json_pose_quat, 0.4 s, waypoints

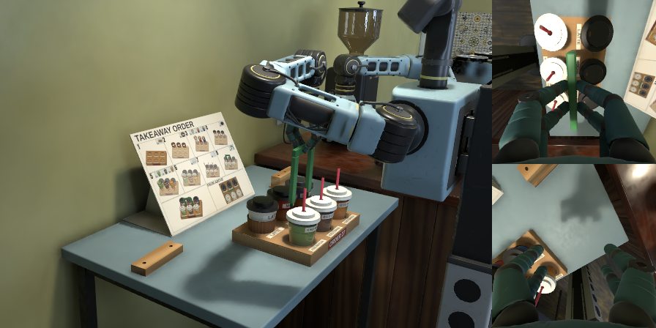R 375 -270 225, 0 0 -100, -57 -82 0, 86, tips 18 -51 131, 19 51 131, -19 51 131, -19 -51 131. L 357 31 257, 0 1 -100, 100 1 0, 6, tips 19 9 131, 19 -14 131, -19 -12 131, -19 10 130. Base. Camera -223 1230 612, 51 -81 -30, -84 -54 4
{"right": {"position": [0.375, -0.270, 0.225], "rotation": [0.000, -0.955, 0.296, -0.002], "gripper": 0.086, "thumb": [0.018, -0.051, 0.131], "index": [0.019, 0.051, 0.131], "middle": [-0.019, 0.051, 0.131], "ring": [-0.019, -0.051, 0.131]}, "left": {"position": [0.357, 0.031, 0.257], "rotation": [0.003, -0.705, -0.709, -0.002], "gripper": 0.006, "thumb": [0.019, 0.009, 0.131], "index": [0.019, -0.014, 0.131], "middle": [-0.019, -0.012, 0.131], "ring": [-0.019, 0.010, 0.130]}, "base": [0.000, 0.000, 0.000]}

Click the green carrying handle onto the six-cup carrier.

{"right": {"rotation": [0.000, -0.955, 0.296, -0.003]}, "left": {"position": [0.352, 0.026, 0.211], "rotation": [0.001, -0.708, -0.706, 0.001], "gripper": 0.000, "thumb": [0.019, -0.005, 0.124], "index": [0.019, 0.007, 0.121], "middle": [-0.019, 0.007, 0.121], "ring": [-0.019, -0.006, 0.122]}}
